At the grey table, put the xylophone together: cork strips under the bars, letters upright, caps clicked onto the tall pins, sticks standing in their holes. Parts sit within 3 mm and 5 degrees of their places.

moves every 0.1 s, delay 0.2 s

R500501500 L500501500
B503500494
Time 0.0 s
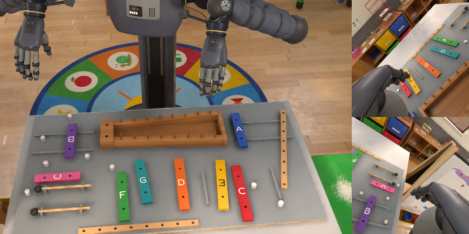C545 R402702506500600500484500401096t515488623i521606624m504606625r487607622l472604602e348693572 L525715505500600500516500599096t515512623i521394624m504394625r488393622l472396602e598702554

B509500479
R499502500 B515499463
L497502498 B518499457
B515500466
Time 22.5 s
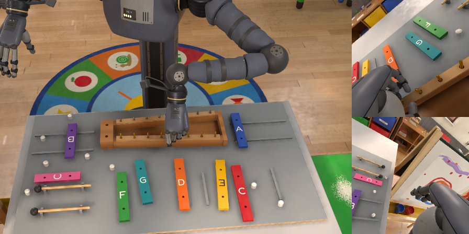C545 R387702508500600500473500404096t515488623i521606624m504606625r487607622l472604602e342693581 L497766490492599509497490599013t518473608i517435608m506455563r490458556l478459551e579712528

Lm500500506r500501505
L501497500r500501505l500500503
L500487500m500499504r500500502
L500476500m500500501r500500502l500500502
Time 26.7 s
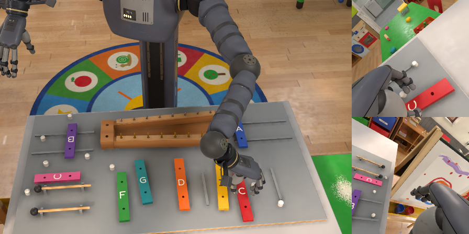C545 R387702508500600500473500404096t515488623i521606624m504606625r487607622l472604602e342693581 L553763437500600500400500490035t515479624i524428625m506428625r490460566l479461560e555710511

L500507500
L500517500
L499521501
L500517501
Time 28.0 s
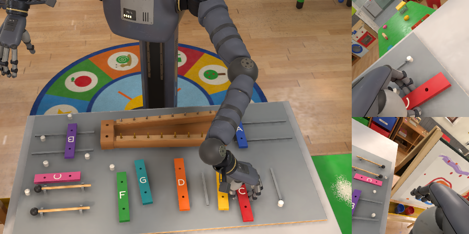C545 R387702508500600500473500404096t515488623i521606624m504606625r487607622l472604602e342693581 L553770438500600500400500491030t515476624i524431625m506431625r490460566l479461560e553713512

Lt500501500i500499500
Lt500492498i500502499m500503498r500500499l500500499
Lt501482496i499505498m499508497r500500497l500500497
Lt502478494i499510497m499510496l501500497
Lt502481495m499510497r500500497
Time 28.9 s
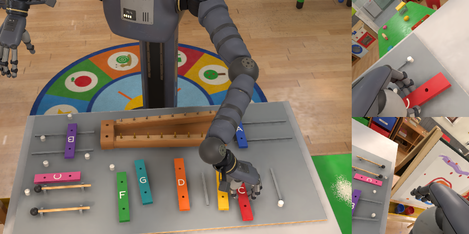C545 R387702508500600500473500404096t515488623i521606624m504606625r487607622l472604602e342693581 L553770438500600500400500491025t515474624i524434625m506434625r490460562l479461556e554713512

L494486526500531500500e549489525
L493489532500537500500r500499497l500499498
L491490534501541500500
L490490535501543500500
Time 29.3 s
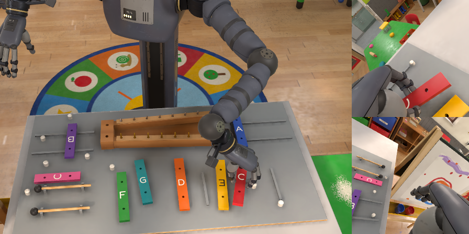C545 R387702508500600500473500404096t515488623i521606624m504606625r487607622l472604602e342693581 L551761446500600499404500527025t515474624i523434625m506435625r490460559l479460553e569710519

L490490535500543500500r499499499l500499499
L491491535500543501500
L491490534501543501500
L491490534501542501500r500498499l500499499
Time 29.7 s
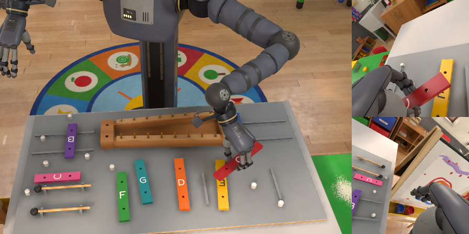C545 R387702508500600500473500404096t515488623i521606624m504606625r487607622l472604602e342693581 L547757459501600499432501573025t515474624i523434625m506435625r490459557l479459552e588705535

L490490534500542501500
L490491534500543500500
L491490534500543500500
L491490533501543501500
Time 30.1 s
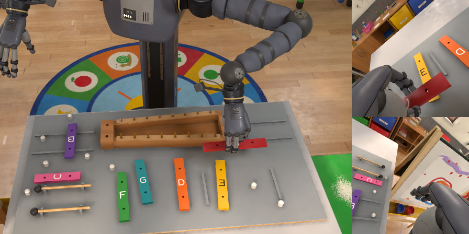C545 R387702508500600500473500404096t515488623i521606624m504606625r487607622l472604602e342693581 L543753474500600500487500599025t515474624i523434625m506435625r490457556l478458551e600696553

L491490533501542501500
L491490533500542501500
L491491533500543501500e504495518
L491492532500543501500
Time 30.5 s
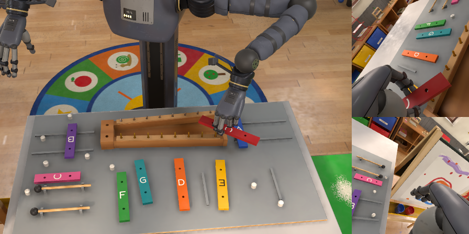C545 R387702508500600500473500404096t515488623i521606624m504606625r487607622l472604602e342693581 L539748490501600500554499584025t515474624i523434625m506435625r490457556l478458551e605689568

L491496531501542501500
L491504530501540501500
L492512526501534501500
L495520517501522501500
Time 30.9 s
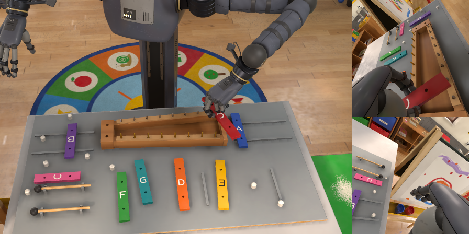C545 R387702508500600500473500404096t515488623i521606624m504606625r487607622l472604602e342693581 L535745504501600500593499537024t515474624i523434625m506435625r490457556l478458551e606687573

L498521508501511500500
L500513502500504500500
L500505500500501500500
hold
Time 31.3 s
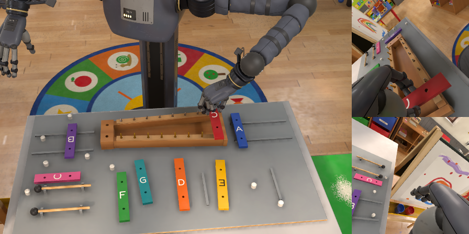C545 R387702508500600500473500404096t515488623i521606624m504606625r487607622l472604602e342693581 L533752511500600500599500510024t515474624i523434625m506435625r490457556l478458551e605688570

hold
L499502500499500500500
L498504501498500500500
L498508501
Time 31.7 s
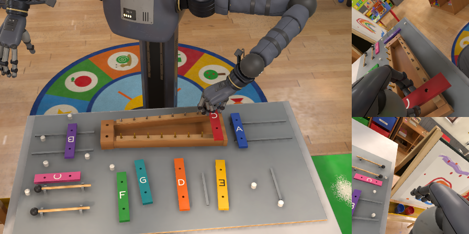C545 R387702508500600500473500404096t515488623i521606624m504606625r487607622l472604602e342693581 L533753511500600500600500509024t515474624i523434625m506435625r490457556l478458551e605689570

L500510501499500499500
L500512500
L500513500t501480494
L500512500
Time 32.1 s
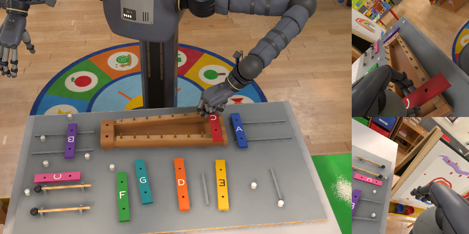C545 R387702508500600500473500404096t515488623i521606624m504606625r487607622l472604602e342693581 L533755511501600498600499509024t515474624i523434625m506435625r490457556l478458551e605689570

L500510500
Li500509498
L500503500
hold
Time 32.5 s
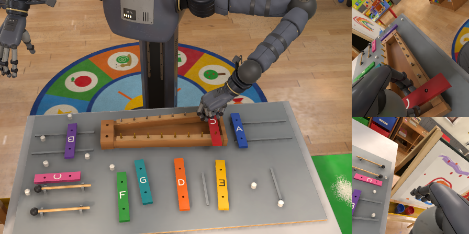C545 R387702508500600500473500404096t515488623i521606624m504606625r487607622l472604602e342693581 L533760511501600498600499509024t514474624i523434625m506434625r490457556l478458551e605689568

L500501501
Lt501485496i499507498m499507497
Lt500495499i500502499m500503499
Lt500501500i500499500m500499500
Lt500502500i500498500m500498500
Lt500503500i500497500m500497500
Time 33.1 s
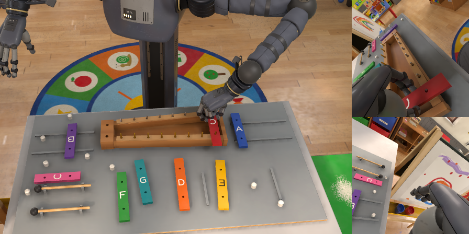C545 R387702508500600500473500404096t515488623i521606624m504606625r487607622l472604602e342693581 L533760511501600498600499509025t515474624i524434625m506434625r490457556l478458551e605689568

Li500497500m500497500
Lt500502500
Lt501500500i500498500m500497500r500502504l501502502
L500499500i500498500r500501503l500501503
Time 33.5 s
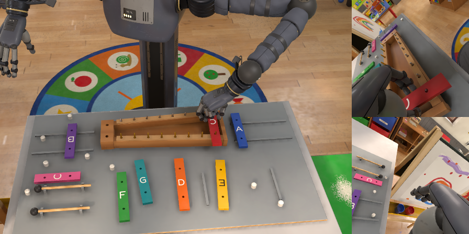C545 R387702508500600500473500404096t515488623i521606624m504606625r487607622l472604602e342693581 L533760511501600498600499509032t514478624i524431625m506431625r490457556l478458551e605689568

L499488499500499500500r500502507l501502506
L499476497500496501500l500501503
L496471490500486500500r500500504
L493474483500474500500r500500502l501501503
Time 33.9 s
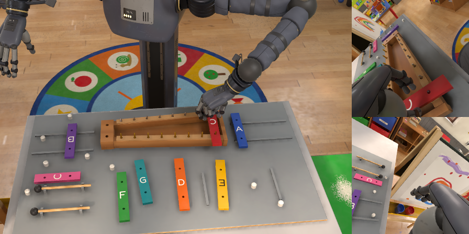C545 R387702508500600500473500404096t515488623i521606624m504606625r487607622l472604602e342693581 L532757511501600498599499510034t515478624i524429625m506428625r490459561l478460555e605689569

L490485478500466500500r500500502l501501503
L489495475500463500500t500501500
L488502474500462501500r500500502l500500502
L488505475500461501500
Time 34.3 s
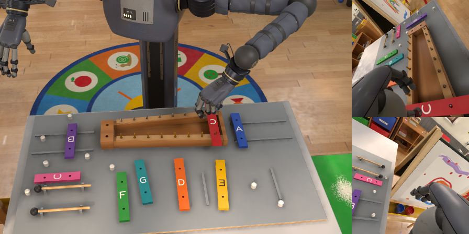C545 R387702508500600500473500404096t515488623i521606624m504606625r487607622l472604602e342693581 L530748504502600498591499542034t515478624i524429625m506428625r490459564l479461558e605688570

L488507474500460500500
L488508472500459500500r500501500
L488509471499458500500e480519454
L488509471499457500500e474520451
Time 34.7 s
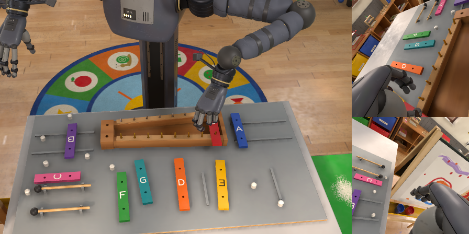C545 R387702508500600500473500404096t515488623i521606624m504606625r487607622l472604602e342693581 L525749494502600500555499584035t515478624i524429625m506428625r490459566l479461560e603692561

L488508471499457500500
L488510472500457500500
L487509472500457499500
L487509472500457499500
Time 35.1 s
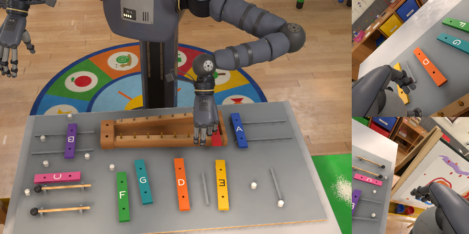C545 R387702508500600500473500404096t515488623i521606624m504606625r487607622l472604602e342693581 L520752480500600500489500599035t515478624i524428625m506428625r490460566l479461560e593701541

L488509472500457499500e449515460
L488510473500457499500e449510465
L487510473500458499500e447498467
L487510473500458500500e448486470
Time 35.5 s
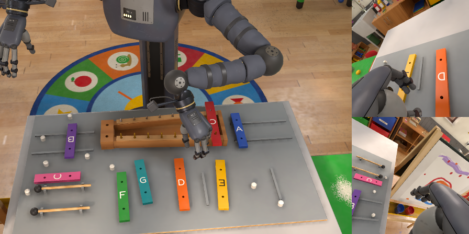C545 R387702508500600500473500404096t515488623i521606624m504606625r487607622l472604602e342693581 L515755469500600500438500579035t515478624i524428625m506428625r490460566l479461560e574710522

L488508473500459500500e448480474
L489509474500460500500e448479479
L491511478500466499500e453483486
L494512483499475499500e463492492
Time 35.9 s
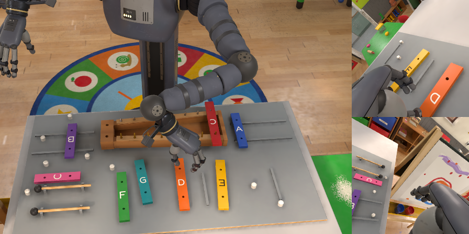C545 R387702508500600500473500404096t515488623i521606624m504606625r487607622l472604602e342693581 L509759456500600501402500522035t515478624i524428625m506428625r490460566l479461560e552707510

L497510491499486500500
L500506496
hold
hold
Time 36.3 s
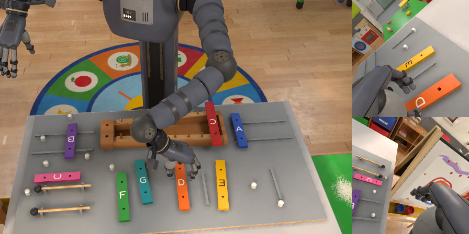C545 R387702508500600500473500404096t515488623i521606624m504606625r487607622l472604602e342693581 L507763450500600500400500490035t515478624i524428625m506428625r490460566l479461560e536703505

L500502501500500500500
L500511501
L500520501
L500520500
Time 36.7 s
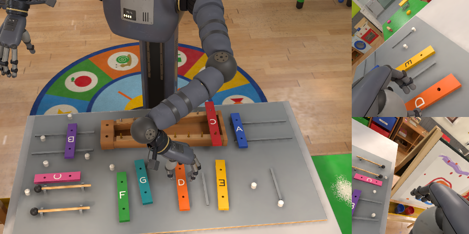C545 R387702508500600500473500404096t515488623i521606624m504606625r487607622l472604602e342693581 L507763450500600500400500490035t515478624i524428625m506428625r490460566l479461560e535703505

L500514500
L500507500
hold
hold
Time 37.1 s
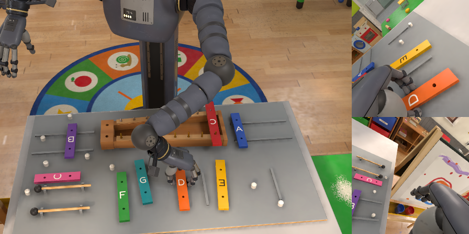C545 R387702508500600500473500404096t515488623i521606624m504606625r487607622l472604602e342693581 L507770450500600500400500490035t515478624i524429625m506428625r490460566l479461560e534707505

hold
Lt500496500i499504500m500505500
hold
Li500504500
Lt500496500i500504500m500505500
Li500504500
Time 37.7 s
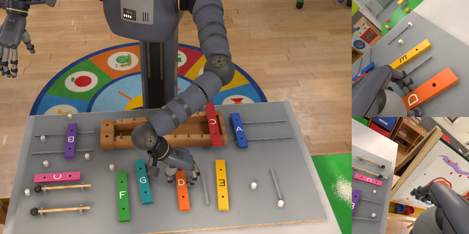C545 R387702508500600500473500404096t515488623i521606624m504606625r487607622l472604602e342693581 L507770450500600500400500490030t515477624i524431625m506431625r490460566l479461560e534707505

Lt500499500i500499500m500501500
Lt500491498i500502499m500503498r500499499l500500499
Lt501483496i499506498m499506497r500500497l501500497
Lt502478494i499510497m499509496
Lt502480494r500500497
L501494501t502480494i499510497m500511496r500500497l501500497
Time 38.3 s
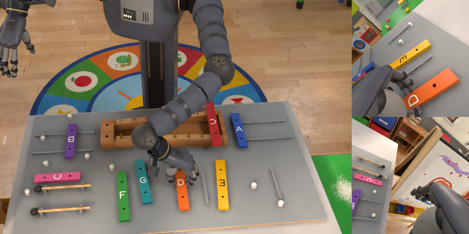C545 R387702508500600500473500404096t515488623i521606624m504606625r487607622l472604602e342693581 L507770450500600500400500490026t515475624i524434625m506434625r490460565l479461559e534707505

L501482501500502500500r500500497
L501470505500510500500r500500497e517476499
L503465513500522500500r500500497l500500498e532461502
L506470520500533500500e542460506
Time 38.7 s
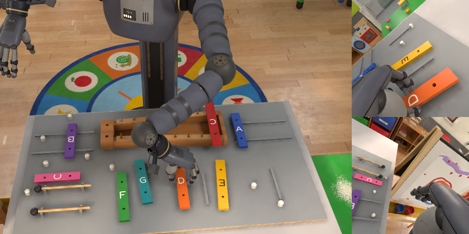C545 R387702508500600500473500404096t515488623i521606624m504606625r487607622l472604602e342693581 L507767450500600500400500491025t515474624i524434625m506434625r490460561l480461555e536706505

L509481525500539500500e548470513
L509489526501541500500r500499498l500499498
L507493526501542500500
L506496526500542500500
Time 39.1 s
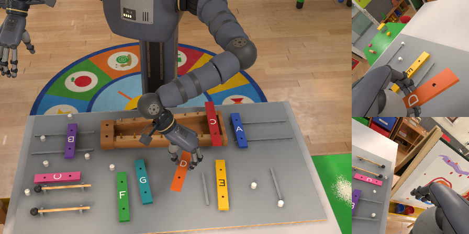C545 R387702508500600500473500404096t515488623i521606624m504606625r487607622l472604602e341693581 L509755458500600499406501534025t515474624i524434625m507434625r491460559l479461553e552692508

L507497526500542500500r499499499l500499499
L507496526501542500500
L507496525501542500500
L508497525500542501500r500498499l500499500
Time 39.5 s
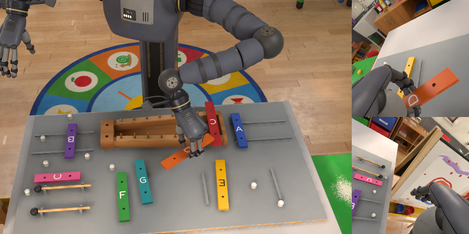C545 R387702508500600500473500404096t515488623i521606624m504606625r487607622l472604602e342693581 L512752469501600499443501582025t515474624i524434625m507434625r491459557l479460552e572689519

L508497525500542501500
L508497526501542500500
L507497525501542500500
L507497524500542500500
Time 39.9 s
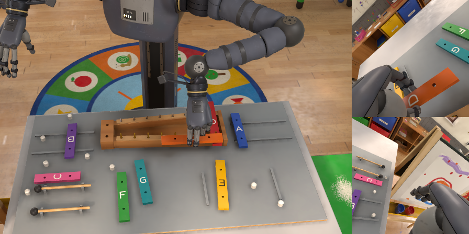C545 R387702508500600500473500404096t515488623i521606624m504606625r487607622l472604602e342693581 L515750479500600500502500600025t515474624i524434625m507434625r490458556l478459551e590690536

L507497524500541501500
L508497524501540501500
L508497523501540500500
L507499523501540500500
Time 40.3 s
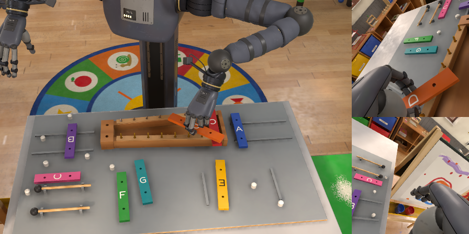C545 R387702508500600500473500404096t515488623i521606624m504606625r487607622l472604602e342693581 L518749490501600500559500581025t515474624i524434625m507434625r490457556l478458551e600692553

L506502523501540500500
L505507521501536500500
L504513515501526500500
L503516508501515500500
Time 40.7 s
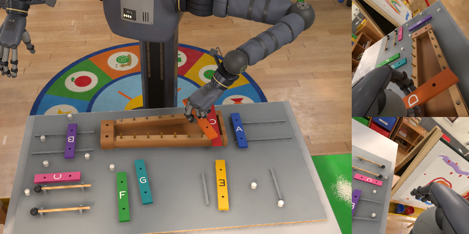C545 R387702508500600500473500404096t515488623i521606624m504606625r487607622l472604602e342693581 L521748500501600499594499535025t515474624i524434625m507434625r490457556l478458551e603693560

hold
L500504501
hold
hold
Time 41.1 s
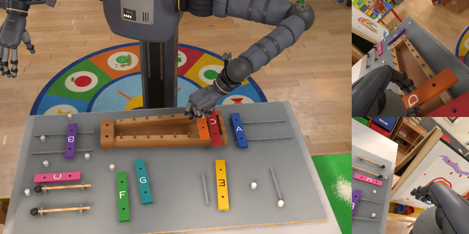C545 R387702508500600500473500404096t515488623i521606624m504606625r487607622l472604602e342693581 L523752505501600500599499510025t515474624i524434625m507434625r490457556l478458551e602693559

L500503500500501500500
L499505500
L499508500500501500500
L500510500
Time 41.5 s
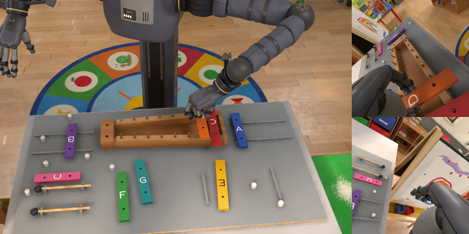C545 R387702508500600500473500404096t515488623i521606624m504606625r487607622l472604602e342693581 L522753505501600500600499510025t515474624i524434625m507434625r490457556l478458551e602693558

L500512500
L500513500
L500511500
L500509500
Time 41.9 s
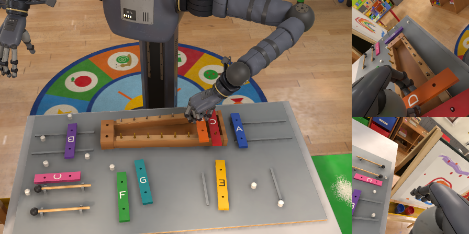C545 R387702508500600500473500404096t515488623i521606624m504606625r487607622l472604602e342693581 L522757505501600500600499509025t515474624i524434625m507434625r490457556l478458551e602694557

hold
hold
L500501501
hold
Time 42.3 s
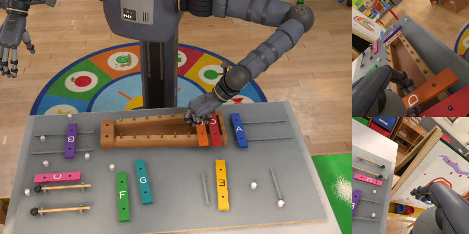C545 R387702508500600500473500404096t515488623i521606624m504606625r487607622l472604602e342693581 L522760505501600500600499509025t515474624i524434625m507434625r490457556l478458551e602694557

hold
Rr500499500
Ri501500500m501500500r500480501l501492504
Ri502500500m502500500r501448487l503463506
Rr502436457l507439486
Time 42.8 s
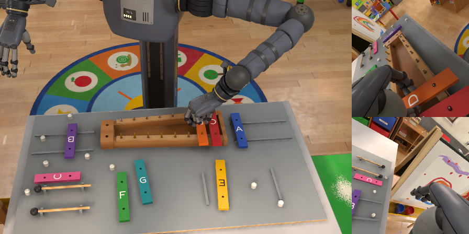C545 R387702508500600500473500404096t515488623i521606624m504606625r487607622l472604602e342693581 L522760505501600500600499509025t515474624i524434625m507434625r490457556l478458551e602694557

Ri502500500r502456447l507444457
Rr502484459l505472452
Rr501498485l501496470
Rr500500498l500501493
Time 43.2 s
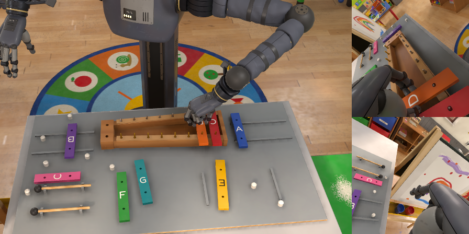C545 R387702508500600500473500404096t515488623i523605624m506606625r489541585l478544591e342693581 L522760505501600500600499509025t515474624i524434625m507434625r490457556l478458551e602694557

Rt500504501i500493501m500496500r500500497l500500497 Lt501484496i499507499m499507498
Rt500512501i500485501m500488500l500500498 Lt500495499i500502500m500503500
Rt500511501i500486501 Lt500501500i500499500m500499500
Rt500513500i500489500m500488500 Lt500502500i500498499m500498499
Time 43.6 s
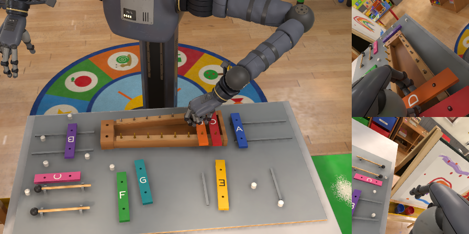C545 R387702508500600500473500404096t515488623i524604625m506606625r490540569l479539562e342693581 L522760505501600500600499509025t515474624i524434625m506434625r490457556l478458551e602694557

Rt500512500i500489500m500488500 Lt500503500i500497499m500497499
Rt500513500i500489500m500488500 L500501500i500498500
Rt500514500i500489500m500488500 Lt500503500
Rt500512500i500489500m501488500 Lt500503500
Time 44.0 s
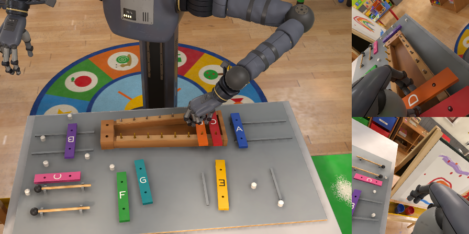C545 R387702508500600500473500404070t515504624i524587626m506590625r490540566l479539559e342693581 L522760505501600500600499509029t515475624i524431625m506431625r490457556l478458551e602694557

Rt500510500i500495500m501489500 Lt500504500
Rt500502500i500495500m500495500
Rt500502500m500497500 Lt500504500
Rt500502499i500497499m500498499 Lt500504500
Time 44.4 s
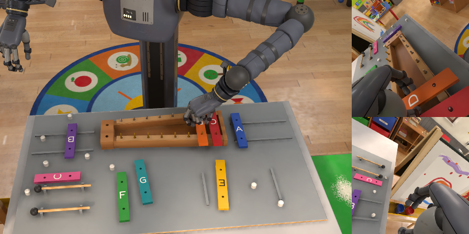C545 R387702508500600500473500404043t515517624i524575626m506577625r490540566l479539559e342693581 L522760505501600500600499509031t515476624i524430625m506430625r490457556l478458551e602694557

Rt501512498i499493499m500493498r500501498l500500498 Lt500505501
Rt500503500i500498500m500498500r500500499l501500500
R501501499t500509498i499496499m500495499r500501498l500500499 L501500500
R503502494500499500500t499495501i500504500m500503501r500500501l500500501 L501491498t500506501
